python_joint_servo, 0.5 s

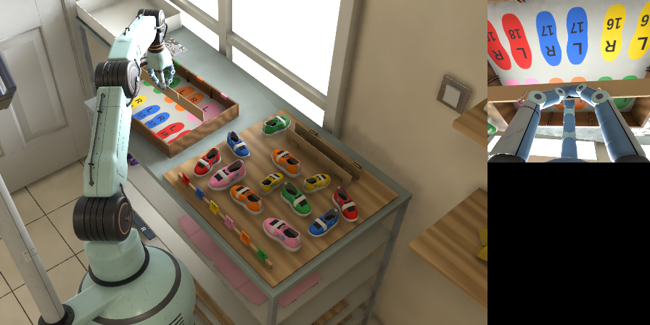R joints 48 46 47 4 80 -17, 420 -484 921, -6 -3 -100, 86 -51 -4, 0, tips 0 -5 146, 6 3 146, -8 6 146. Torso joints 165. Base. Camera -960 319 2144, 53 -45 -71, -64 -77 1
arm.servo_j([0.832, 0.804, 0.827, 0.077, 1.396, -0.299])
arm.gripper.move(0.000)
arm.move_thumb(0.000, -0.005, 0.146)
arm.move_index(0.006, 0.003, 0.146)
arm.move_middle(-0.008, 0.006, 0.146)
torso.move(0.165)
base.move(0.000, 0.000, 0.000)

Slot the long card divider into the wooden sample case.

arm.servo_j([0.825, 0.819, 0.829, 0.076, 1.379, -0.292])
arm.gripper.move(0.015)
arm.move_thumb(0.000, 0.012, 0.135)
arm.move_index(-0.015, -0.009, 0.129)
arm.move_middle(0.014, -0.008, 0.130)
